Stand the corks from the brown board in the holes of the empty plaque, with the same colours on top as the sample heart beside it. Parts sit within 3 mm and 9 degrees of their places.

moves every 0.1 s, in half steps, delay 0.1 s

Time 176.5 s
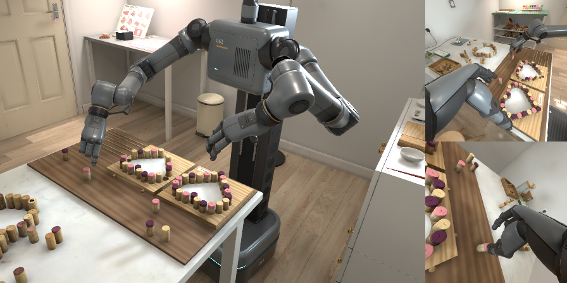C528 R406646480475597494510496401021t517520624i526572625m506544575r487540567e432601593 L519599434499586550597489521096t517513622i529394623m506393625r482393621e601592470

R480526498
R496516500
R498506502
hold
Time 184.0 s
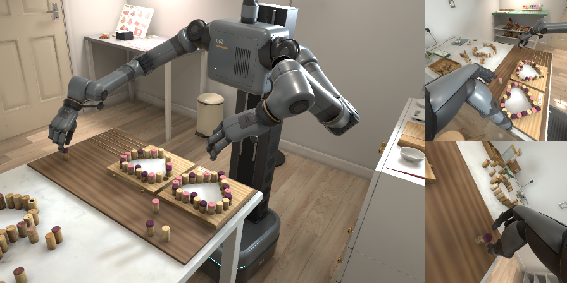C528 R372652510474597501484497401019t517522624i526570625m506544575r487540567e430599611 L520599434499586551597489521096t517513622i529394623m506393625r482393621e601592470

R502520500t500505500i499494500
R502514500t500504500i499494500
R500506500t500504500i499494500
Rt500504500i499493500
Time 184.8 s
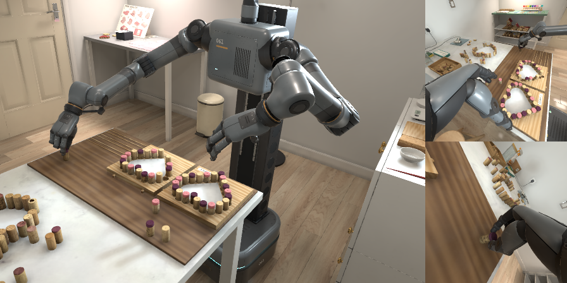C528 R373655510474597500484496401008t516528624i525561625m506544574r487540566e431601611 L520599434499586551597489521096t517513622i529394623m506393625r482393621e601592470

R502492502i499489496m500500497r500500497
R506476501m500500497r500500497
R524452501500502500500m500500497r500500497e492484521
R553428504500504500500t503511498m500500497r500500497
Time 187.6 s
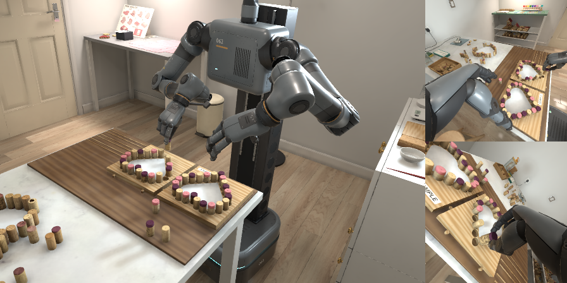C528 R467644517474596505459494409007t516529623i525561625m506545563r487542557e451621616 L520599434499586551597489521096t517513622i529394623m506393625r482393621e601592470

R500534500
R500520500
R500514500
R500516502
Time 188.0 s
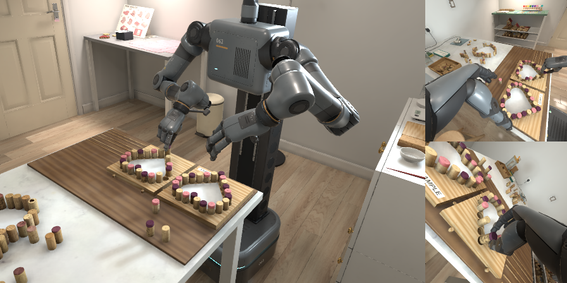C528 R467650517474596505459493409007t516529623i525561625m506545563r487542557e452621617 L520599434499586551597489521096t517513622i529394623m506393625r482393621e601592470

R500516502
R500516500
R498510500
hold
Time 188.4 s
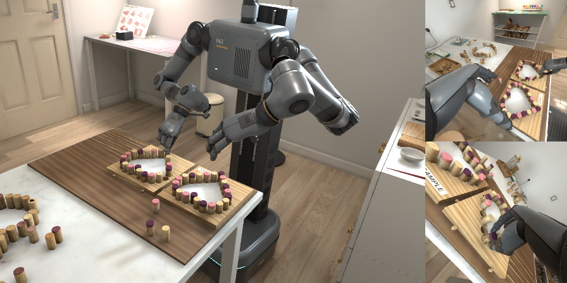C528 R467654517474596505459494409007t516529623i525561625m506545563r487542557e452622618 L520599434499586551597489521096t517513622i529394623m506393625r482393621e601592470

hold
hold
Lm500501500
Lm500515500r501508501
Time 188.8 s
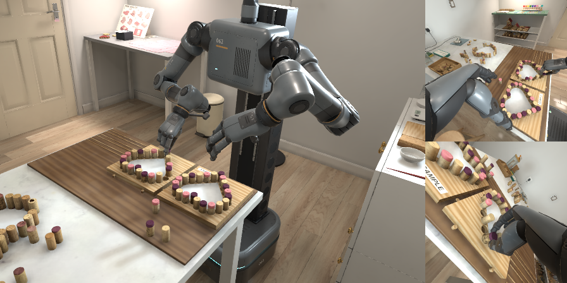C528 R467654517474596505459494409007t516529623i525561625m506545563r487542557e452622618 L520599434499586551597489521096t517513622i529394623m506393625r482393621e601592470

Lm500547486r503537497
Li500501500m500556466r505562472
Lm500544454r504556453
Lm500519464r502530451
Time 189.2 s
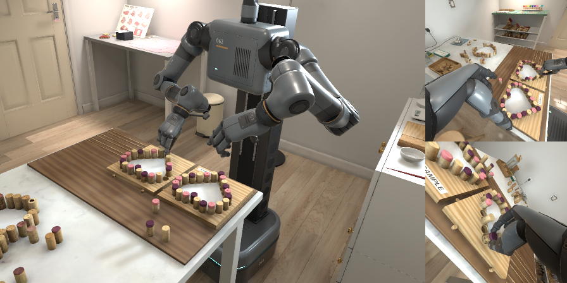C528 R467654517474596505459493409007t516529623i525561625m506545563r487542557e452622618 L520599434499586551597489521073t517513622i529395624m506451594r487453597e601592470

Lr500507471
Lm500501494r500500490
Lm500501498r500499496
Rt502505499i500494498 L494506499498500498500t500495502i499510502
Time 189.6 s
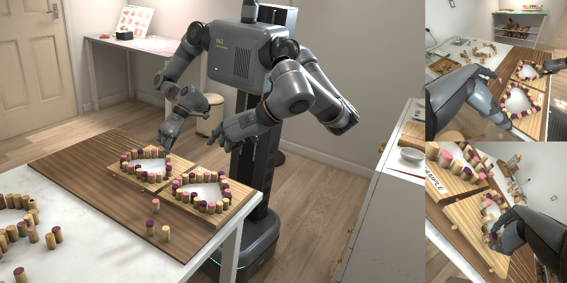C528 R467654517474596505459493409007t516529623i525561625m506545563r487542557e452622618 L520599434499586551597489521071t517513622i529395624m506456576r487460568e601592470

R500498500t500500501i500499500 L483516494492500499500t500489502i499516502
Rt500499500i500501500 L466534484482500500500i499515501
Rt500499500i500502500 L447554476472500499500t500489501i499511500
R500498500t500499499i500502500 L434568470464500498500t500489500i499510500
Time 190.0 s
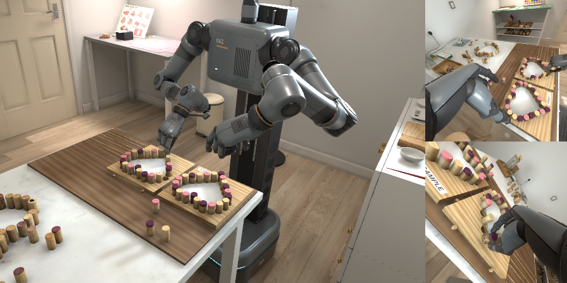C528 R467653517474596505459493409010t516527624i525563625m506545563r487542557e452622618 L513606430499592539597491522051t517502624i527412625m506456575r487459567e598593470

R498496500t500498500i500503500 L425576467458498499500t500490500i499511500
R498490500t501494500i501507500m500499504r500499504 L423580467456498499500t500490500i499511500
R500482500t501496500m500500506r500498506e491496495 L424580469458500499500t500490500i500506500
R495466507500500498500i500504500m500501507r500498506e488492499 L423580467458500499500t500491500i500506500
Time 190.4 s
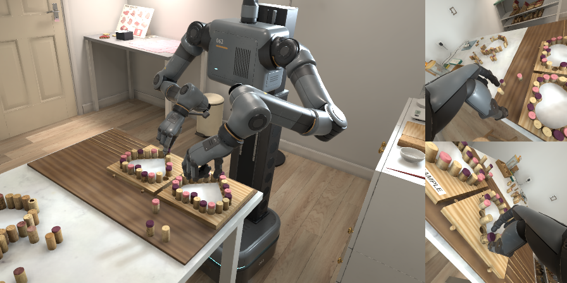C528 R467651517474596505459493409017t517523624i525569625m506544566r487541560e451621618 L496623422501600510597497524033t517489624i526424625m506456575r487459567e590598470

R482448514499500494500t500498500i500504500m500500506r500499506e483486512 L423582467456500499500t500493500
R461438529497502488500m500500505r500500504 L432580472460500499500t500502500
R441438545496500480500m500499504 L443572477466500500500t500499499i500506499m500500499r500500499
R439442548495498478500e531502569 L458560483474500501500t500498500i500501500m500499500r500501500
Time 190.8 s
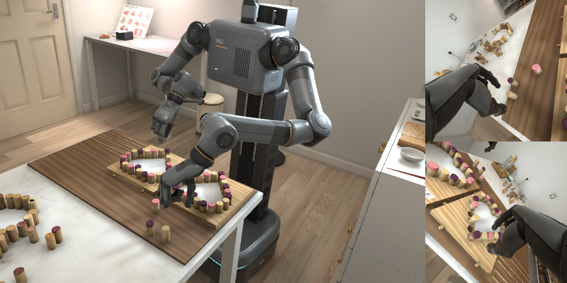C528 R459639523483598503458495409020t517521624i526572625m506544573r487540566e447616626 L482640415501598482597503523027t517485624i526429625m506456575r487459567e581604472

R452454538496498484500r500500501e624572529 L477538491484498500500t500495500i500499500m500499500
R459468531499502488500m500500501e685602478 L493520495t500498500i500499500m500500501
R463476529499502490500e690582435 L502512496t500497500i500499500
R463478529501502492500e656550411 L502512498m500501500r500499500
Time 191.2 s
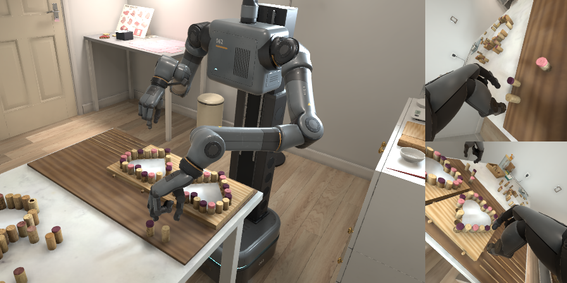C528 R450631530494600500458497409021t517521624i526573625m506544575r487540567e480632624 L478646414502597475597504524023t517481624i526429625m506456575r487460567e578606473

R459476531501502490500e618526393 L498512500498500500500i500499500
R445464541498500484500e573506372 L496506500
R432452553497500478500e499498389
R428446557497500474500e419492445
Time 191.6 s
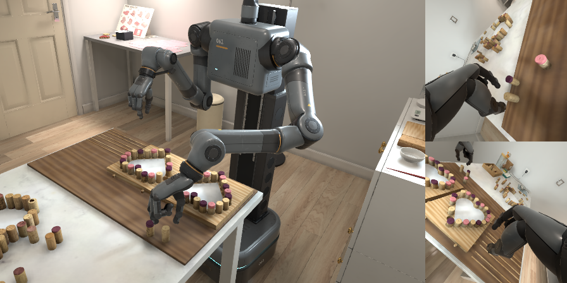C528 R438623540506600498458501409021t517521624i526573625m506544575r487540567e494635601 L478647413501597475597505524021t517480624i526428625m506457575r487459567e578607473

R422444558497500474500e362486525
R415440563495500474500e343470582
R412438569495500472500e355452596 L498498502
R414442569494500470500e385442582
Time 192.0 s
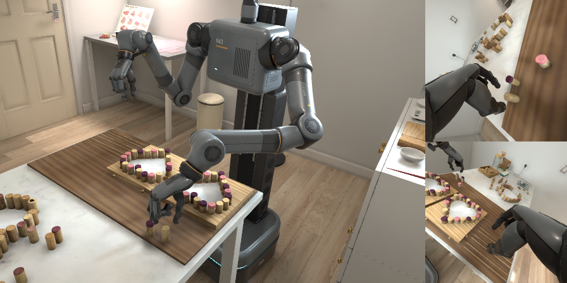C528 R421610553526597495459507409021t517521624i526573625m506544575r487540567e464629613 L478647414501597474597505524021t517480624i526428625m506457575r487459567e578607473

R413456567492500471500e415442565
R419476562493498473500e440448556 L502502498
R430496553495498476500e458456553
R448508540496500482500e476464549
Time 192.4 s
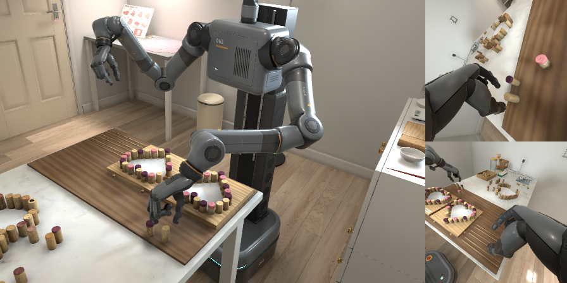C528 R404604567545589492461511409021t517521624i526573625m506544575r487540567e449617626 L478648413501597475597505524021t517480624i526428625m506457575r487459567e578607473

R473512523e492480535
R493510507500500498500e500492520
R500506500 L502500500
hold
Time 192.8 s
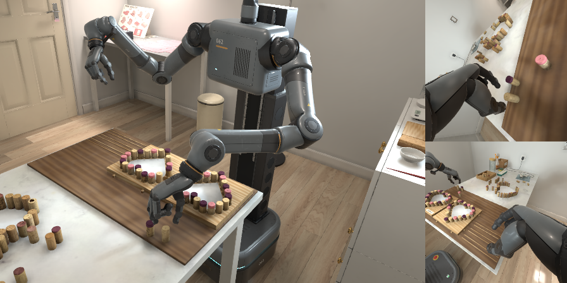C528 R400606570549587491461512409021t517521624i526573625m506544575r487540567e448614631 L478647413501597475597505524021t517480624i526428625m506457575r487459567e578607473

hold
hold
L500512502500502500500
L498524502t500497500i500503500
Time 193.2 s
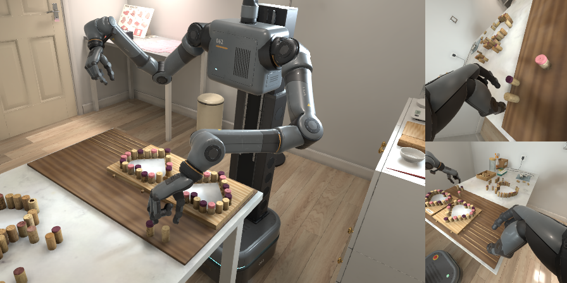C528 R400606570549587491461512409021t517521624i526573625m506544575r487540567e448614631 L478648414501597474597505523021t517480624i526428625m506457575r487459567e578607474

L498532502t500494500i500505500
L500530500
L500524500t500495500i500505500
L500514500t499495500i499505500
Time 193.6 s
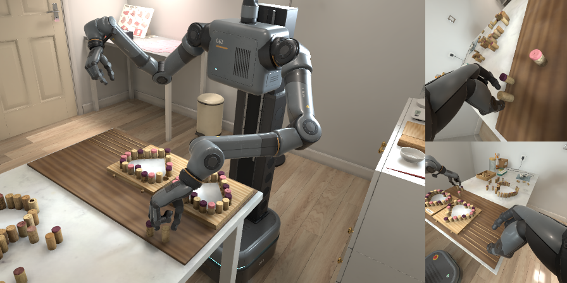C528 R400606570549587491461512409021t517521624i526573625m506544575r487540567e448614631 L478655414501597475597505523013t517474624i525433625m506457575r487459567e577609475

Li499505500
L500502500t500495500i500505500
Lt500499500i500501500
Lt501495498i500505498m500500499r500500499
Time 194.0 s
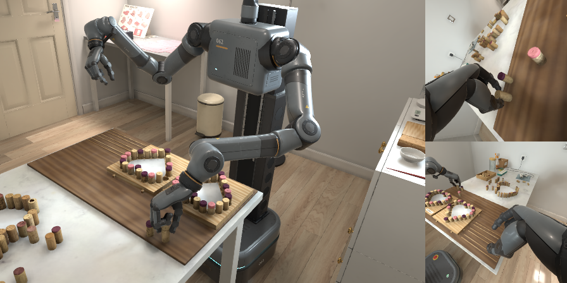C528 R400606570549587491461512409021t517521624i526573625m506544575r487540567e448614631 L478655414501597475597505523008t516471624i525437625m506457575r487459567e577609475

L500498502t501491497i499508497m500500497r500500497
L500484504t501489497i499510497
L499466510500502500500m500500497r500500497
L494440537500508500500i499510497m500500497r500500497
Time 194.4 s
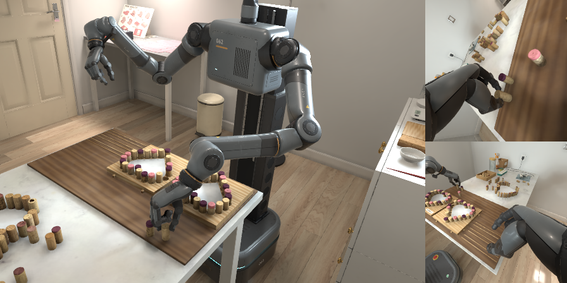C528 R400606569549587491461512409021t517521624i526573625m506544575r487540567e448614631 L478652415501597475597505522006t516470623i525437625m506456572r487459564e578608475

L492422565500512500500t502490498m500500497r500500497
L489430588500516500500m500500497r500500497
L488448604500520500500
L485472613502522500500t503491498m500500497r500499497
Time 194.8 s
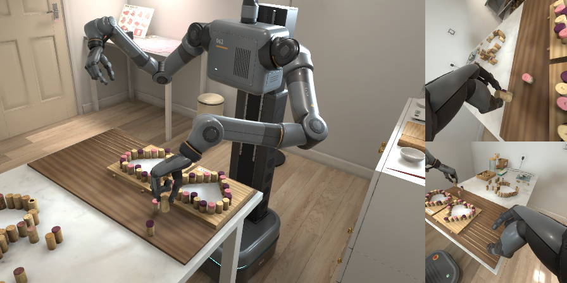C528 R400606570549587491461512409021t517521624i526573625m506544575r487540567e448614631 L475637433497596474599505510006t515469623i525438625m506456568r487459560e583607475

L485492611502520498500
L485500613502520498500
L487502610500522500500m500500497r500499498
L487502610500522500500
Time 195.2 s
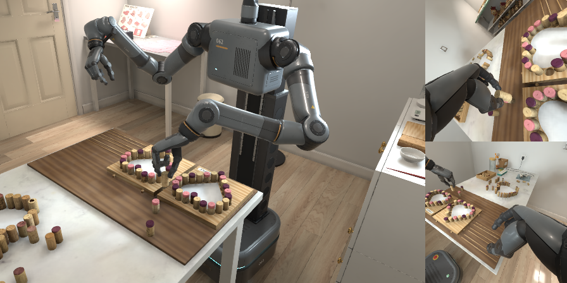C528 R400606570549587491461512409021t517521624i526573625m506544575r487540567e448614631 L472636457494597475600505495006t516470624i525438625m506456566r487458558e585610478

L487502608502520500500
L487510594502518500500m500499499
L489520576502516500500
L493524545
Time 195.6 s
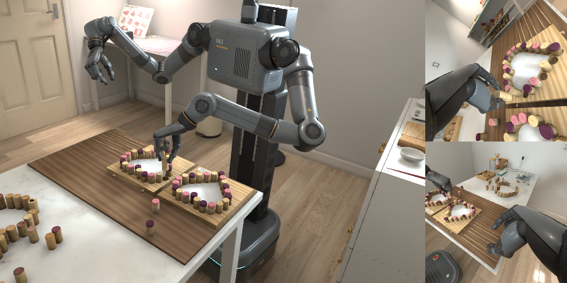C528 R400606570549587491461512409021t517521624i526573625m506544575r487540567e448614631 L470638478491597476598505481007t516470624i525438625m506456564r486458557e584614481

L498522520500504500500
L501514506
hold
hold
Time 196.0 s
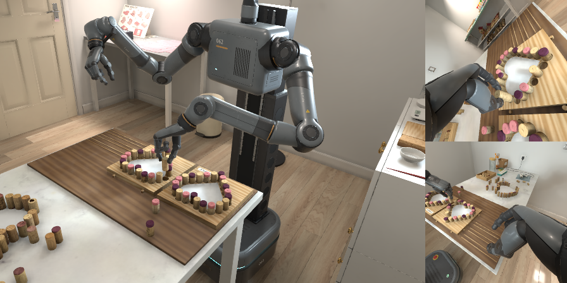C528 R400606570549587491461512409021t517521624i526573625m506544575r487540567e448614631 L469641481490597476598505479007t516470624i525438625m506455563r486458557e584615482

hold
L502508498502500504500
L502516496505500505500
L502528498502500504500
L500536500
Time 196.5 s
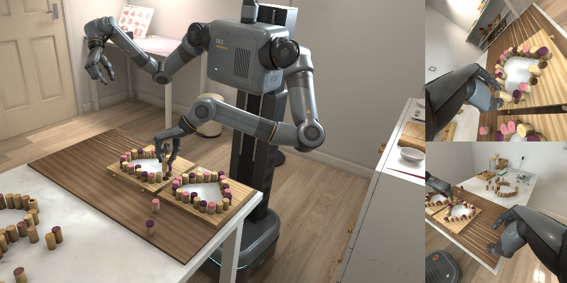C528 R400606570549587491461512409021t517521624i526573625m506544575r487540567e448614631 L470644480488597478598508480007t516470624i525438625m506455563r486458557e586616484

L500532500
L500522500
L500514500
L502512500
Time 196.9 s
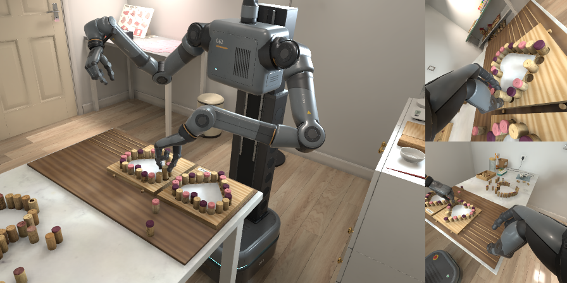C528 R400606570549587491461512409021t517521624i526573625m506544575r487540567e448614631 L469650480487597478598508480007t516470624i525438625m506455563r486458557e586617485

L502510500
L500510500
hold
hold
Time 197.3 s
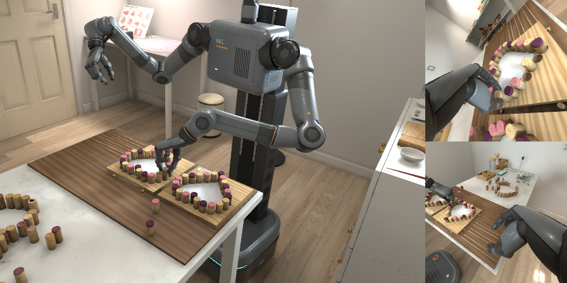C528 R400606570549587491461512409021t517521624i526573625m506544575r487540567e448614631 L470651480487597478598508480007t516470624i525438625m506455563r486458557e587618486

hold
L502516500t504483494i499517493m500500501r500500501
L504526500t505472489i498527487
L506534499t506470487i498529485
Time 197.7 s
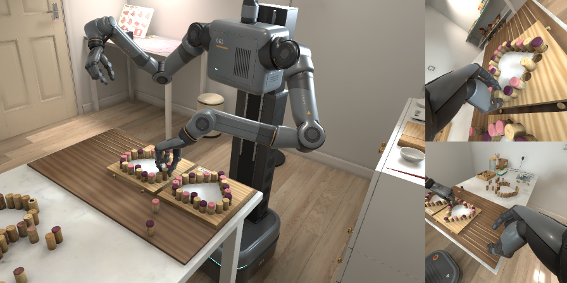C528 R400606570549587491461512409021t517521624i526573625m506544575r487540567e448614631 L469652480487597478597509480005t515469623i525438624m506455564r486458557e587618486

L508538497i498529486
L507532495m500500499r500500499
L507528495t507472488
hold
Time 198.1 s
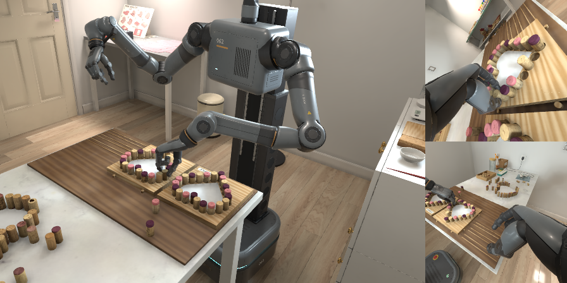C528 R400606570549587490461512409021t517521624i526573625m506544575r487540567e448614631 L470654481486596478597510479003t513467622i525438624m506455564r486458557e588618487

hold
L506518497t508475491i498527488
L506512497t505483495i498519493
L502508498t502494498i500507498
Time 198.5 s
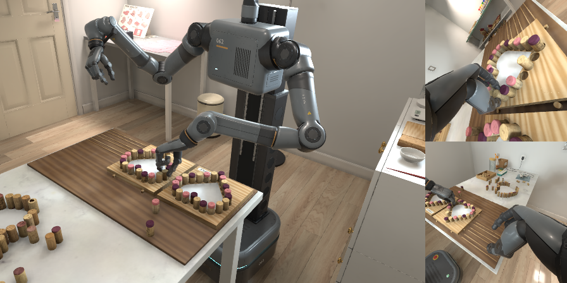C528 R400606570549587491461512409021t517521624i526573625m506544575r487540567e448614631 L470654481486597478597509480004t512467622i525438624m506455563r486458556e588618487

L500506500t500500499i500499500
L500502500t500501500
Lt500501500i500499500
L500496498t501502500i500498500
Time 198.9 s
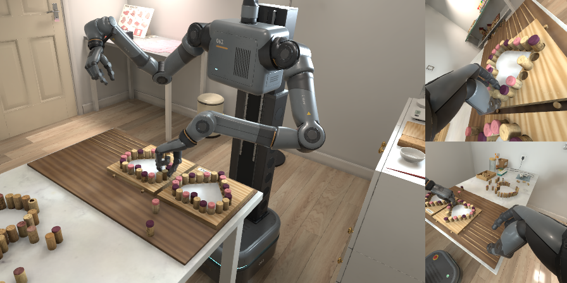C528 R400606570549587491461512409021t517521624i526573625m506544575r487540567e448614631 L470654481487597478598508480007t511469622i525436625m506455563r486458556e587618487

L502492498t502506500i501495500m500500502r500501502
L500480500t504508501i501494500m500500506r500501505
L500466498t503505501i500497500r500501505
L498450486t503506501i501496500m500500506r500501506
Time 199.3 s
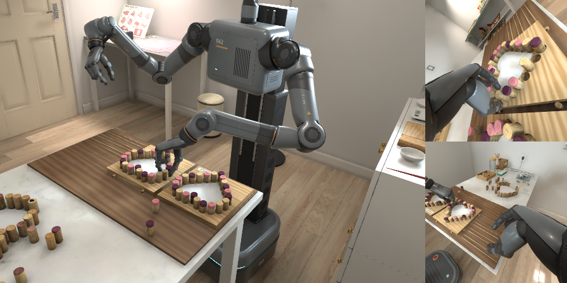C528 R400606570549587491461512409021t517521624i526573625m506544575r487540567e448614631 L470650480487597478598508480016t515476623i526430625m506456568r487459560e587617485

R500500502 L498444466500498500500i500498500m500500505r500501505
L496460434500494500500m500501505r500501504
L495484408500492498500r500500503
L493494392500490498500m500500502
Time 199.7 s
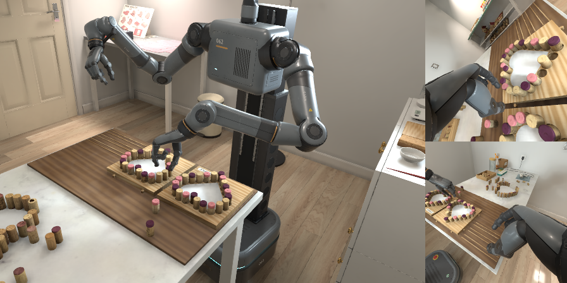C528 R400606570549587491461512409021t517521624i526573625m506544575r487540567e448614631 L469642467489597477598507483020t516479623i526428625m506456574r487460566e585612479

R500500498 L492498388500490500500
R500500498 L496500386500490500500
L496500388498490498500
L494500388498490498500
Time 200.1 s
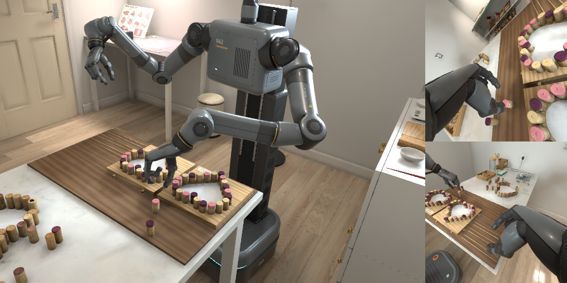C528 R400606570549587491461512409021t517521624i526573625m506544575r487540567e448614631 L468642442492597477599506491021t516479623i526428625m506456575r487459567e580607474

L493504392498492500500
L494518404498492500500
L497530424500492500500
L498534452
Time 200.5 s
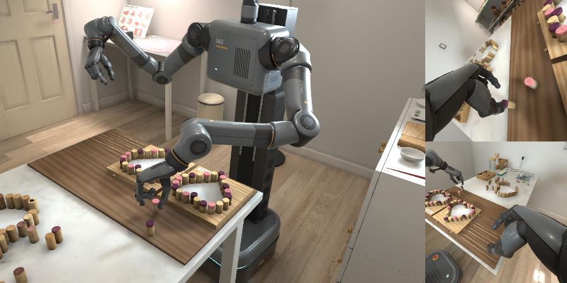C528 R400606570549587491461512409021t517521624i526573625m506544575r487540567e448614631 L467646421494597476600505497021t516479623i526428625m506456575r487459567e572603470

L500528480
L500516496
hold
hold
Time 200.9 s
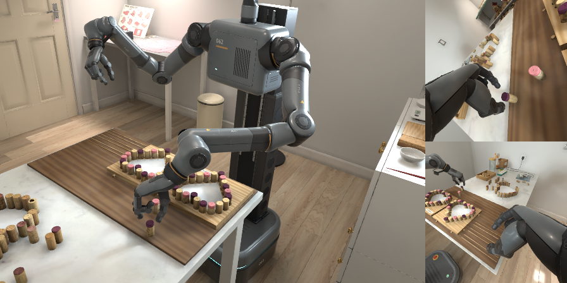C528 R400606570549587491461512409021t517521624i526573625m506544575r487540567e448614631 L466650418494597476600505497021t516479623i526428625m506456575r487459567e570603471

hold
L502508500498500498500
L502516500t501498500i500502500
L502522502t501496500i500505500
L500524500
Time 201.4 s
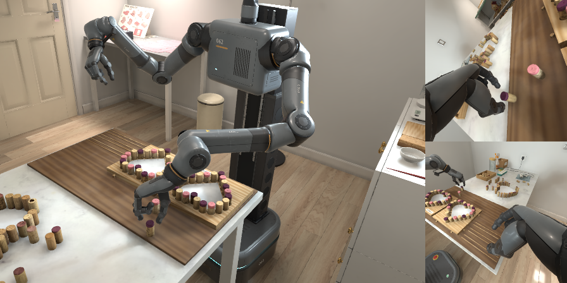C528 R400606570549587491461512409021t517521624i526573625m506544575r487540567e448614631 L466652418495597475600505497020t516479623i526429625m506456575r487459567e570604471

L500520500t500496500i499505500
L500512500t500497500i500505500
Lt500497500i500505500
L500502500t500497500i500505500
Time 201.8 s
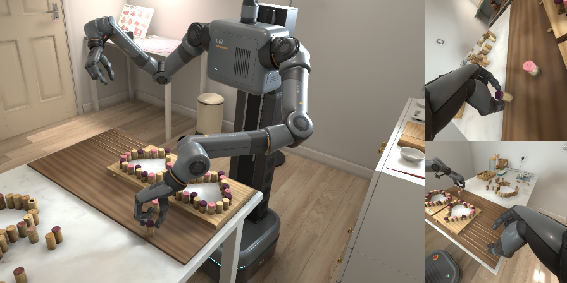C528 R400606570549587491461512409021t517521624i526573625m506544575r487540567e448614631 L466656419495597475600505497012t517474623i525435625m506456575r487459567e570605472

Lt500497500i500505500
Lt500501500i500501500
L500496500t501497499i500504498r500500499
L502484504t501493498i500507497m500500497r500500497
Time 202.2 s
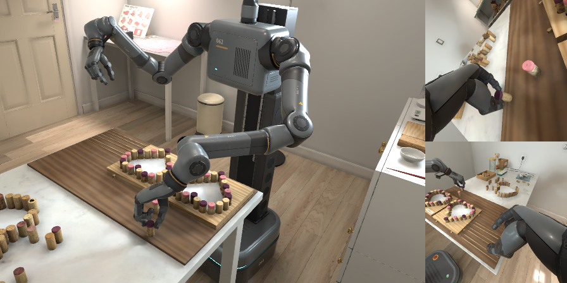C528 R400606570549587491461512409021t517521624i526573625m506544575r487540567e448614631 L466656419495597475600505497010t517474623i525438625m506456575r487459567e570605472

L501466512498498500500t501490498i499509497
L503442538500496500500m500500497r500500497
L502424566500496500500t501491498i499509497m500500497r500500497
L505430590500494500500m500500497r500500497
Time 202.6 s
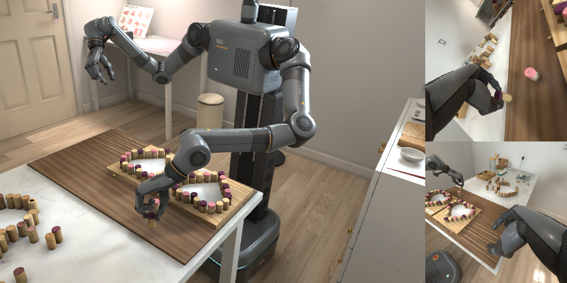C528 R400606569549587491461512409021t517521624i526573625m506544575r487540567e448614631 L467646424495597474600505499008t516472623i525439625m506456572r487459563e575604471

L505446606500494500500m500500497r500500497
L505472610500494500500t502491498m500500497r500500497
L504492612502494500500
L504502614502492498500m500500497r500499497
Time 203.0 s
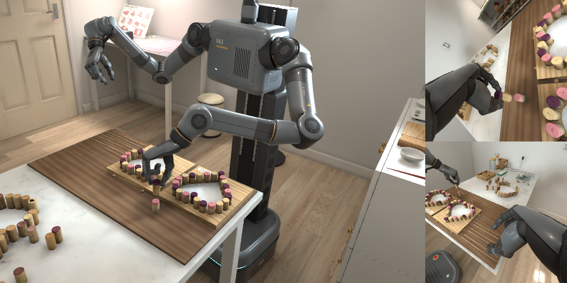C528 R400606570549587491461512409021t517521624i526573625m506544575r487540567e448614631 L468636447496596474600506504008t516472623i525439624m506456568r487459559e580609476

L506502614500492498500
L506502612500494500500m500500497
L504502612502494500500m500499498r500499499
L504502612502494500500
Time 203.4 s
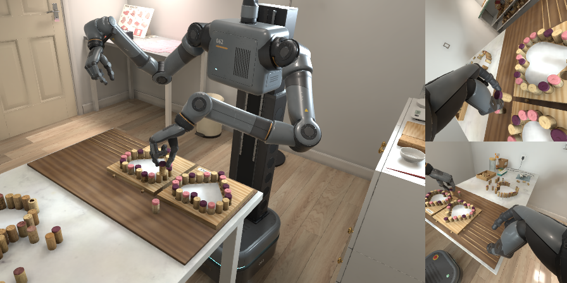C528 R400606570549587491461512409021t517521624i526573625m506544575r487540567e448614631 L469636472497596474599505509008t516472623i525439624m506456565r487458557e580616483

L505502610500494500500
L506510596500494500500
L503518576
L502524546500498498500
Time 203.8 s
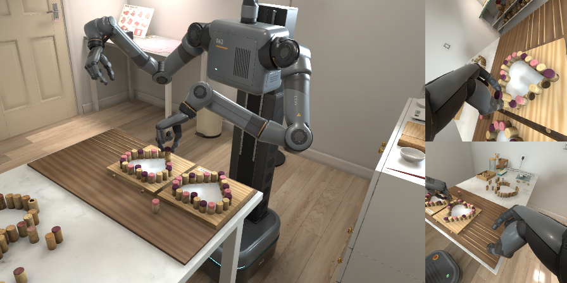C528 R400606570549587491461512409021t517521624i526573625m506544575r487540567e448614631 L471637494498597474599506514008t516472623i525439624m506455564r486458557e577622490

L500522520
L501514506
hold
hold
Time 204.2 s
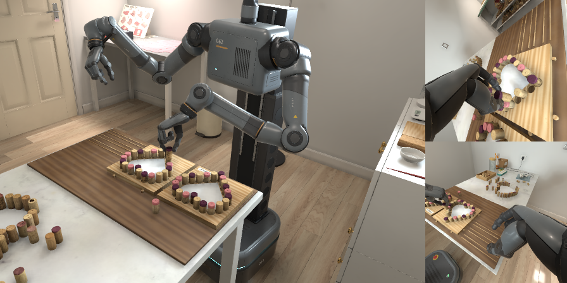C528 R400606570549587491461512409021t517521624i526573625m506544575r487540567e448614631 L471641498499596474599505515008t516472623i525439624m506455564r486458557e577623492

hold
L500508498502500500500
L498518498
L498532498502500500500
L500538500
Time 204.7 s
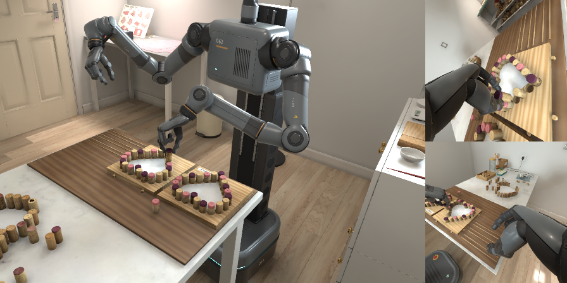C528 R400606570549587491461512409021t517521624i526573625m506544575r487540567e448614631 L470644498499597475599505515008t516472623i525439624m506455564r486458557e578624492

L502532500
L500522502500500502500
L500516500
L500514500
